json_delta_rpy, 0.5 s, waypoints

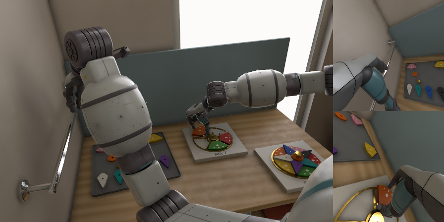R 668 -435 51, -6 -22 -97, 100 -4 -5, 41, tips 21 14 153, 22 96 154, 9 54 82. L 722 70 361, 0 0 -100, -100 0 0, 119, tips 21 14 152, 30 -130 154, 6 -130 154. Base. Camera 104 377 723, 60 -63 -50, -74 -67 -5

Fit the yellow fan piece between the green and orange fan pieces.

{"right": {"position": {"x": -17.5, "y": 1.8, "z": 1.7}, "rotation": {"roll": 0.2, "pitch": 1.9, "yaw": 0.0}, "grip": 0.32, "thumb": {"thumb_x": 0.7, "thumb_y": 4.0, "thumb_z": 0.0}, "index": {"index_x": 0.0, "index_y": 2.0, "index_z": 0.0}, "middle": {"middle_x": 0.0, "middle_y": -0.3, "middle_z": 10.6}}, "left": {"position": {"x": 0.6, "y": 0.4, "z": -0.2}, "thumb": {"thumb_x": -0.1, "thumb_y": -0.1, "thumb_z": 0.0}, "index": {"index_x": 0.0, "index_y": 0.1, "index_z": 0.0}, "middle": {"middle_x": 0.0, "middle_y": 0.1, "middle_z": 0.0}}, "base": {"forward": 0.0, "left": 0.1, "turn_left": 0.0}}
